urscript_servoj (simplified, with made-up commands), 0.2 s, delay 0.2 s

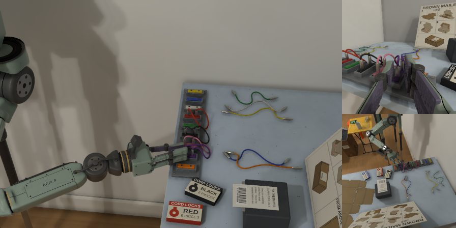R joints 118 61 -113 134 -10 -11 -116, 699 -144 45, 98 18 0, 18 -98 -1, 20. Torso joints 604. Base. Camera 573 -1135 1015, 8 76 -64, 100 -10 0
servoj([2.0613, 1.0611, -1.9798, 2.3340, -0.1750, -0.1911, -2.0317])
rq_move(213)
set_torso([0.604])
set_base([0.000, 0.000, 0.0000])

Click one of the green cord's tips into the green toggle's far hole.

servoj([1.8847, 1.4079, -1.7880, 2.4412, 0.2772, -0.4688, -2.0278])
set_base([0.000, 0.000, 0.0001])
